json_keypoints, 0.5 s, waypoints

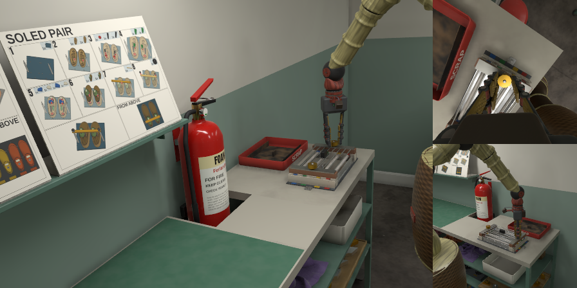R 429 -376 83, 0 -1 -100, -97 -25 0, 31. Base. Camera 462 1263 645, 25 -91 -32, -97 -23 -9
{"arm": {"points": [429.0, -375.0, 203.4, 453.8, -369.9, 83.4, 404.0, -382.7, 83.5]}, "base": [0.0, 0.0, 0.000]}

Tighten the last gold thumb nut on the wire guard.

{"arm": {"points": [428.6, -376.5, 203.5, 445.1, -391.5, 83.7, 412.8, -362.7, 83.4]}, "base": [0.0, -0.1, 0.000]}
